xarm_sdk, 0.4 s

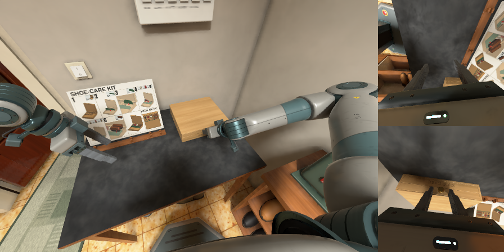R 574 -221 70, 66 9 -74, -14 99 0, 50. L 447 223 199, 14 -32 -94, 92 39 0, 83. Head -11 46. Camera 134 -16 597, 68 -14 -72, -20 -98 0
right.set_servo_cartesian([573.6, -220.9, 70.4, -179.9, 41.9, -172.0])
right.set_gripper_position(334)
left.set_servo_cartesian([447.2, 223.0, 199.0, 180.0, 20.3, 113.1])
left.set_gripper_position(548)
head.move(-11.5, 45.8)

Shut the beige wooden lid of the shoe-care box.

right.set_servo_cartesian([546.1, -231.7, 136.4, -179.7, 33.1, -171.8])
right.set_gripper_position(653)
left.set_servo_cartesian([446.9, 222.5, 199.4, 180.0, 20.3, 113.1])
left.set_gripper_position(701)
head.move(-11.6, 45.8)
